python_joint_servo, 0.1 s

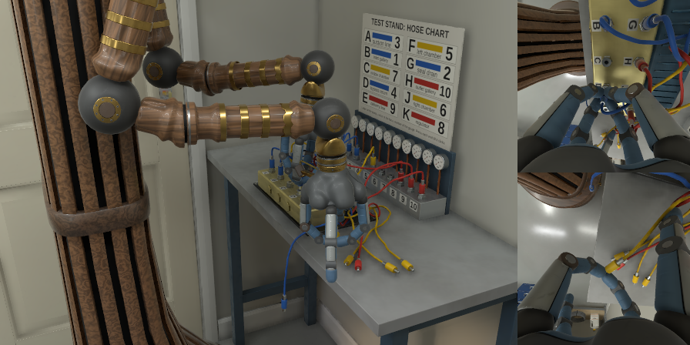R joints 8 -27 6 115 1 -84 21, 332 -335 900, 6 -4 -100, 82 -57 7, 0, tips 0 -8 162, 129 0 171, 0 9 162, -115 0 177. L joints -35 1 -6 97 6 -105 -93, 385 -63 946, -16 1 -99, 70 70 -11, 8, tips 0 14 177, 12 1 178, 0 -14 178, -15 0 178. Torso joints 678. Camera -202 -1204 1485, 35 86 -38, 92 -39 -3
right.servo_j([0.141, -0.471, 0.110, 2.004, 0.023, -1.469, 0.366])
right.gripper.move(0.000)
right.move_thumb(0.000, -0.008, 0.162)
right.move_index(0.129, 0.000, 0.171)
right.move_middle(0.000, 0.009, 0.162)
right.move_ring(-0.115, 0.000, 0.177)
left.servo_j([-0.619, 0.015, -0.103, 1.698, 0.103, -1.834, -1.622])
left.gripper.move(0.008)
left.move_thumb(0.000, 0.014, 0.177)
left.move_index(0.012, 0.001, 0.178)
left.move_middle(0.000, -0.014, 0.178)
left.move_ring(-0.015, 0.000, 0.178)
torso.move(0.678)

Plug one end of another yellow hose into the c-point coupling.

right.move_thumb(0.000, 0.008, 0.146)
right.move_index(0.130, 0.000, 0.170)
right.move_middle(0.000, -0.017, 0.137)
right.move_ring(-0.116, 0.000, 0.177)
left.servo_j([-0.619, 0.012, -0.103, 1.689, 0.102, -1.821, -1.623])
left.gripper.move(0.000)
left.move_thumb(0.000, -0.012, 0.159)
left.move_index(-0.028, 0.000, 0.144)
left.move_middle(0.000, 0.027, 0.145)
left.move_ring(0.025, 0.000, 0.146)
